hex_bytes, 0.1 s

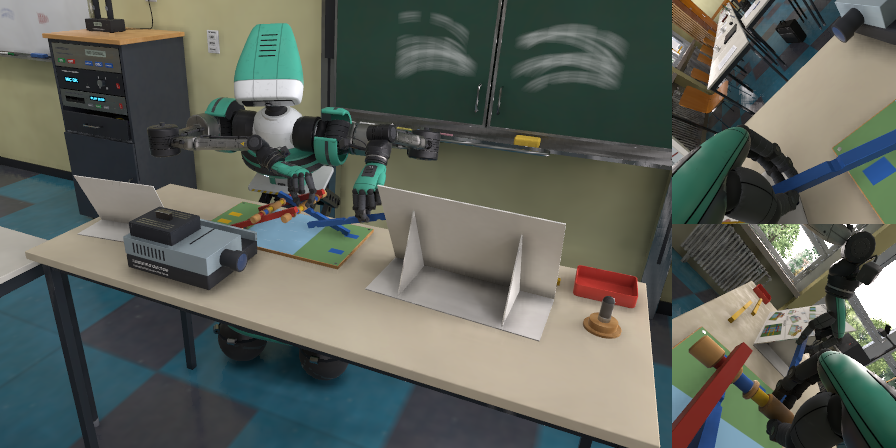R -78 613 1460, 24 90 -37, 83 -38 -40, 16, tips 15 29 124, 24 60 126, 6 60 125, -10 42 56, -22 41 51. L 88 587 1322, 10 99 -5, 43 0 90, 9, tips 14 -35 125, 24 -58 126, 6 -59 124, -10 -43 55, -22 -42 51. Base. Camera 715, 1 42 91, 100 -2 0

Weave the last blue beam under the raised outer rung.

800800800800800800FD980080080080080080080080080080080080080080080081F7FE7F98038277E4FFF800800800800800800800800800800800800800800800800800800
